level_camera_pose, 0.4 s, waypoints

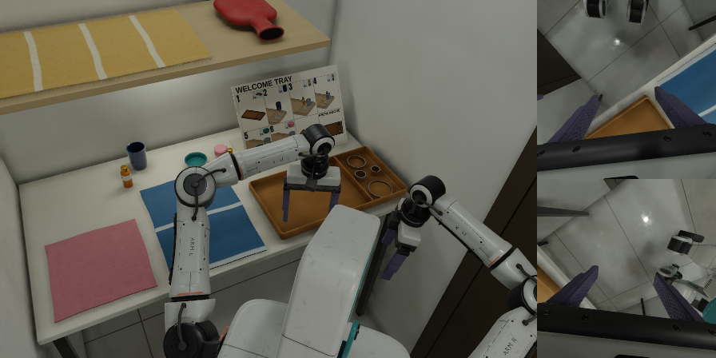R 348 958 719, -14 99 2, -20 0 -98, 108. L 135 895 799, 0 100 -2, -100 0 5, 108. Base. Camera 1085, 2 69 73, 100 -3 0
R587740430486599502480500402108 L534724450500600498400500505108 B500500500

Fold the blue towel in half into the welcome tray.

R573740434486599502484500401095 L521728450502600494405500468094
